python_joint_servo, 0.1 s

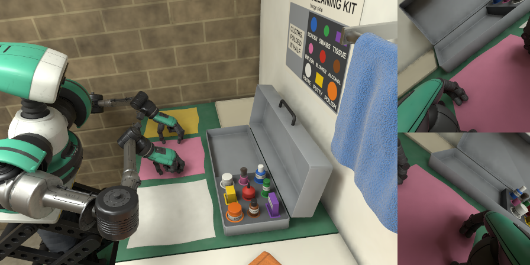R joints 93 24 -93 122 -140 88 -82, 434 52 17, 0 9 -100, 100 6 1, 51, tips 15 14 125, 24 80 125, 6 80 125, -10 40 66, -21 39 60. L joints 2 61 5 138 47 -72 38, 441 249 18, 1 -9 -100, -100 9 -2, 51, tips 15 -14 124, 24 -80 125, 6 -80 125, -10 -40 66, -21 -39 60. Torso joints 164. Base. Camera 546 -767 707, 2 84 -55, 99 -8 -10
right.servo_j([1.622, 0.427, -1.627, 2.137, -2.438, 1.536, -1.433])
right.gripper.move(0.051)
right.move_thumb(0.015, 0.014, 0.125)
right.move_index(0.024, 0.080, 0.125)
right.move_middle(0.006, 0.080, 0.125)
right.move_ring(-0.010, 0.040, 0.066)
right.move_little(-0.021, 0.039, 0.060)
left.servo_j([0.034, 1.073, 0.085, 2.416, 0.813, -1.258, 0.662])
left.gripper.move(0.051)
left.move_thumb(0.015, -0.014, 0.124)
left.move_index(0.024, -0.080, 0.125)
left.move_middle(0.006, -0.080, 0.125)
left.move_ring(-0.010, -0.040, 0.066)
left.move_little(-0.021, -0.039, 0.060)
torso.move(0.164)
base.move(0.000, 0.000, 0.000)

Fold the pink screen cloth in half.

right.servo_j([1.617, 0.426, -1.633, 2.133, -2.447, 1.531, -1.431])
left.servo_j([0.029, 1.069, 0.079, 2.412, 0.804, -1.249, 0.660])
left.move_thumb(0.015, -0.013, 0.124)
left.move_ring(-0.010, -0.041, 0.066)
